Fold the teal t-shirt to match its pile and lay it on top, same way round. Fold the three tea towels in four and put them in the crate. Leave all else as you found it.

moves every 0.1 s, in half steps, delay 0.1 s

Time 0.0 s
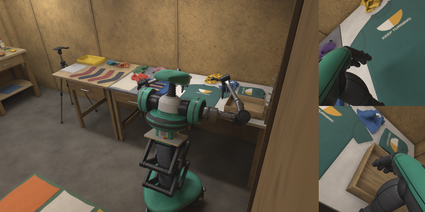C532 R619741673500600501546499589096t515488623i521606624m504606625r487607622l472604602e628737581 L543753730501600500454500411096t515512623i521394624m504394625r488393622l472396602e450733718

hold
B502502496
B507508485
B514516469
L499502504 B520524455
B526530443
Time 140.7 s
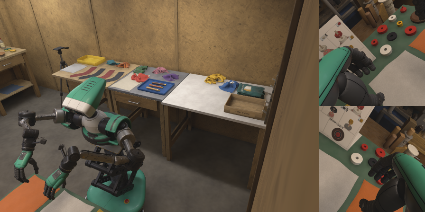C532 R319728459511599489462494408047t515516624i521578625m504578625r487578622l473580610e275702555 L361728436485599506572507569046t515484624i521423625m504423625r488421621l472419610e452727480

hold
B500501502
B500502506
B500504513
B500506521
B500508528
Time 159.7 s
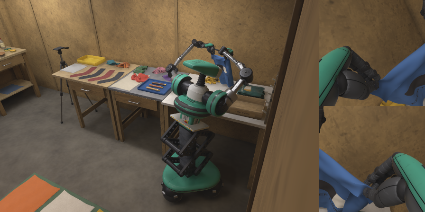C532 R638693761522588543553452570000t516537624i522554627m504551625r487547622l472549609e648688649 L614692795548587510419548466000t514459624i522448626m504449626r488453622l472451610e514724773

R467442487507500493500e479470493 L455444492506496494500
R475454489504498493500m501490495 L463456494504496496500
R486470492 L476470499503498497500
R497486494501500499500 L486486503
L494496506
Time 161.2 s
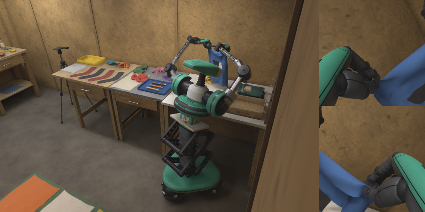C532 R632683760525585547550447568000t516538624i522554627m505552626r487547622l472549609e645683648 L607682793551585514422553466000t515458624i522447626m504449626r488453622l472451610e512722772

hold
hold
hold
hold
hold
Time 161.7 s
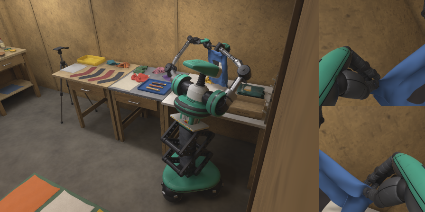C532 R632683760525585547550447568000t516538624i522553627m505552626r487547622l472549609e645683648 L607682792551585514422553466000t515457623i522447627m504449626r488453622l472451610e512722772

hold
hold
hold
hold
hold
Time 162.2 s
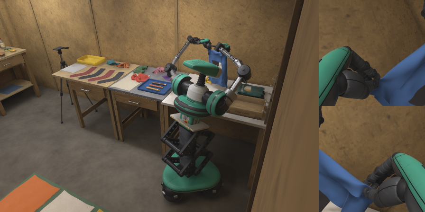C532 R632683760525585547550447568000t516538624i522554627m505552626r487547622l472549609e645683648 L607682793551585514422553466000t515457623i523446627m504449626r488453622l472451610e512722772

hold
hold
hold
hold
hold
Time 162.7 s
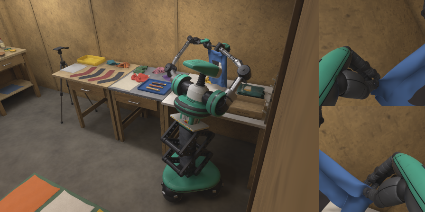C532 R632683760525585547550447568000t516538624i522553627m505552626r487547622l472549609e645683648 L607682793551585514422553466000t515457623i523446627m504449626r488453622l472451610e512722772

hold
hold
hold
hold
hold
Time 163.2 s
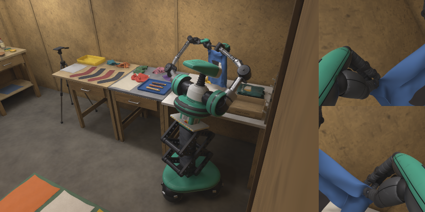C532 R632683760525585547550447568000t516538624i522554627m505552626r487547622l472549609e645683648 L607682792551585514422553466000t515457623i523446627m504449626r488453622l472451610e512722773

hold
hold
hold
hold
hold
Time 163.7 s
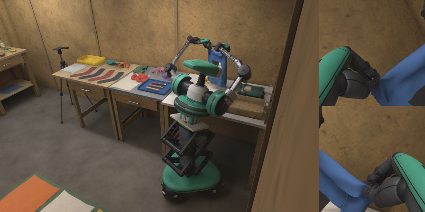C532 R632683760525585547550447568000t516538624i522554627m505552626r487547622l472549609e645683648 L607682792551585514422553466000t515457623i523446627m504449626r488453622l472451610e512722772

hold
hold
hold
hold
hold
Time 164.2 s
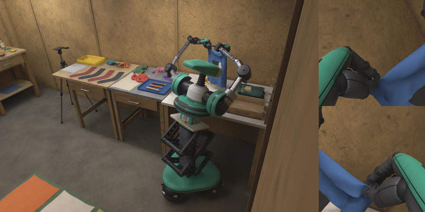C532 R632683760525585547550447568000t516538624i522554627m505552626r487547622l472549609e645683648 L607682792551585514422553466000t516457623i523446627m504449626r488453622l472451610e512722772

hold
hold
hold
hold
hold
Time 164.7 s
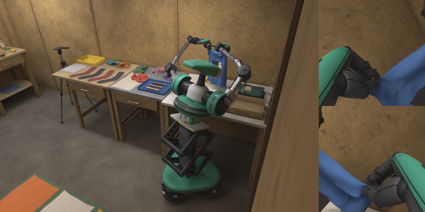C532 R632683760525585547550447568000t516538624i522554627m505552626r487547622l472549609e645683648 L607682793551585514422553466000t516456623i523445627m504449626r488453622l472451610e512722772

hold
hold
hold
hold
hold
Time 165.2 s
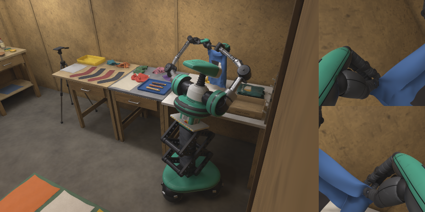C532 R632683760525585547550447568000t516538624i522554627m505552626r487547622l472549609e645683648 L607682792551585514422553466000t516456623i523445627m504449626r488453622l472451610e512722772

hold
hold
hold
hold
hold
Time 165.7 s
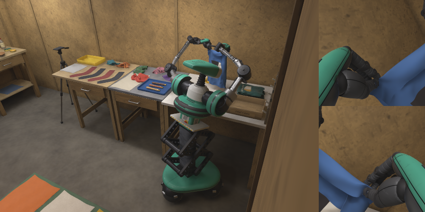C532 R632683760525585547550447568000t516538624i522554627m505552626r487547622l472549609e645683648 L607682792551585514422553466000t516456623i523445627m504449626r488453622l472451610e512722772

hold
hold
hold
hold
R511504503 L503504508
R518508510 L510508516
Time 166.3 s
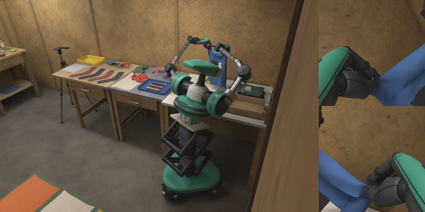C532 R632683760525585547550447568000t516538624i522553627m505552626r487547622l472549609e645684648 L607683793551585514422553466000t516456623i523445627m504449626r488453622l472451610e512722773

R526514517 L518514524503498500500
R531518523 L526518528
R534520525 L527522530
R534522525 L528522528
R527518521 L523518525
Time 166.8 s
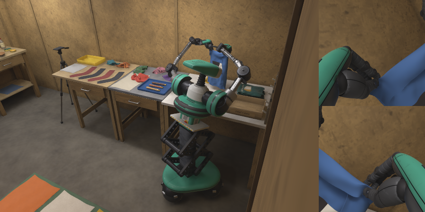C532 R638687766525585546551447568000t516538624i522553627m505552626r487547622l472549609e645687651 L613687798551585515422553466000t516456623i523446627m504449626r488453622l472451610e515723773

R521514515 L517512520t503475487
L509508511
hold
hold
hold
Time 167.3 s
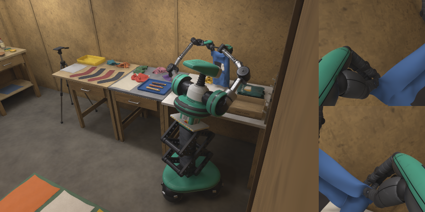C532 R640689768525585546551447568000t516538624i522553627m505552626r487547622l472549609e645688653 L616689800551585515422553466000t516456623i523446627m504449626r488453622l472451610e517724774

R504500499 L497500503
hold
hold
hold
hold
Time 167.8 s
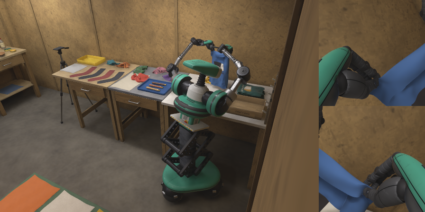C532 R640689768525585547551447568000t516538624i522553627m505552626r487547622l472549609e645688653 L616689800551585515422553466000t516456623i523446627m504449626r488453622l472451610e517724774

L500500503
R508500497499502499500 L503500503 B500500501
R513500496 L508500500 B499500503
R517500491500502500500 L514500500500502500500 B498500505
R521500490500504500500 L518500499500504500500e510494501 B497500507
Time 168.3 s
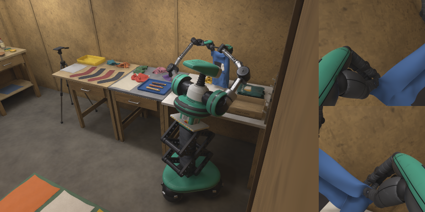C532 R641689768526585546550447568000t516538624i522553627m505552626r487547622l472549609e646689653 L616689800551585515422553466000t516456623i523446627m504449626r488453622l472451610e517724774

R525498489e507496487 L525498497501504501500 B496501510
R532498487499506499500 L531500497501504501500 B495501512
R535498484500506500500 L537500494500506500500 B495501513
R540502483500508500500 L542502494500506500500 B494500515
R548500480500508500500 L549500493500506500500 B493501517
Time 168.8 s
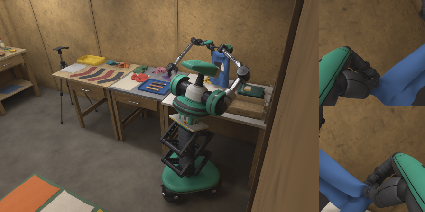C532 R641689768526585547551447568000t516538624i522553627m505552626r487547622l472549609e645688653 L616689800551585515422553466000t516456623i523446627m504449626r488453622l472451610e516722772

R549500479499508499500 L554500491500506500500 B493501518
R551498477499508499500 L554498489501508499500 B492501520
R554502477500510500500 L558500490503508500500 B492500521
R559502474500510500500e518502476 L564500490503510500500 B491501522
R561500473500510500500e517498474 L566500487500510500500 B491501523
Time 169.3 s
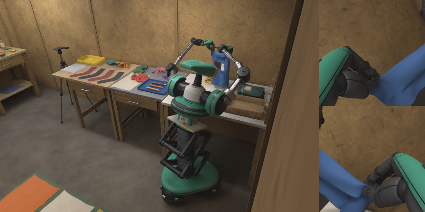C532 R641689768526584547551447568000t516538624i522553627m505552626r487547622l472549609e646690653 L617688800551584515422553467000t516456623i523446627m504449626r488453622l472451610e516721769

R562502474497510500500 L571502488500510500500 B490501525
R561498473499510499500 L569498487500508500500 B490501525
R565500472500512500500 L571500486503510500500 B490501525
R568500472500512500500 L574502486503510500500 B490501526
R568502472499512501500 L575502487500510500500 B490501526
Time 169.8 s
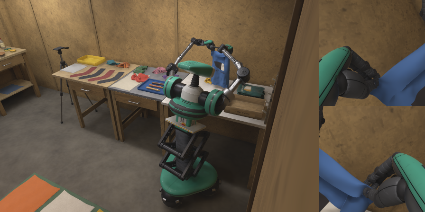C532 R641689768526584547551447568000t516538624i522553627m505552626r487547622l472549609e646691653 L617688800551585515422553467000t516456623i523446627m504449626r488453622l472451610e516718763

R568502472497510500500 L575502487500510500500 B490501525
R565500472499510499500e518502473 L571500486501510499500 B490501525
R565500472500512500500e517500472 L571500486501510499500 B490501526
R562500472500512500500 L569500487500510500500 B490501525
R559500474499510499500 L565498489501508501500 B490501524
